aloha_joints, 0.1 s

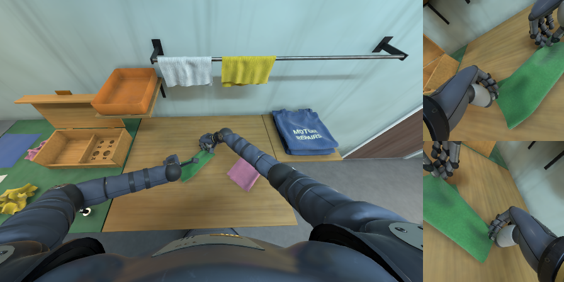R joints 38 7 -51 53 55 -42 -31, 584 12 826, -1 6 -100, 58 81 4, 0, tips 17 43 122, 21 58 125, 5 58 125, -13 54 122, -28 56 110. L joints 37 37 -84 102 2 -77 103, 463 161 843, 5 -2 -100, -92 -39 -4, 0, tips 16 -43 122, 21 -57 125, 4 -57 124, -13 -54 122, -28 -56 109. Torso joints 852. Base. Head -3 54. Camera 123 -3 1554, 58 -3 -81, -5 -100 0
[0.638, 0.650, -1.460, 1.780, 0.032, -1.352, 1.805, 0.00, 0.016, -0.043, 0.122, 0.021, -0.057, 0.125, 0.004, -0.057, 0.124, -0.013, -0.054, 0.122, -0.028, -0.056, 0.109, 0.663, 0.125, -0.893, 0.930, 0.968, -0.740, -0.541, 0.00, 0.017, 0.043, 0.122, 0.021, 0.058, 0.125, 0.005, 0.058, 0.125, -0.013, 0.054, 0.122, -0.028, 0.056, 0.110, 0.852, 0.000, 0.000, 0.000, -0.049, 0.951]

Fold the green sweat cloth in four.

[0.637, 0.649, -1.458, 1.766, 0.034, -1.337, 1.803, 0.00, 0.016, -0.049, 0.119, 0.021, -0.051, 0.122, 0.004, -0.056, 0.123, -0.013, -0.054, 0.122, -0.028, -0.056, 0.109, 0.671, 0.103, -0.894, 0.877, 0.976, -0.723, -0.570, 0.00, 0.017, 0.051, 0.119, 0.021, 0.051, 0.123, 0.004, 0.055, 0.124, -0.013, 0.054, 0.122, -0.028, 0.056, 0.110, 0.852, 0.000, 0.000, 0.000, -0.048, 0.951]
